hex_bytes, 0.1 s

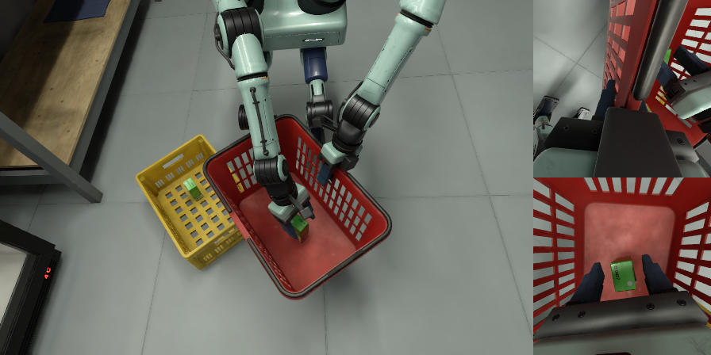R -18 857 331, 25 94 -23, -67 0 -74, 62. L 59 802 436, -32 92 -21, -78 -38 -50, 24. Camera 1191, -11 87 49, 99 13 0

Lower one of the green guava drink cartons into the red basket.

85B80E6E5804826809569800800800800800800FFF
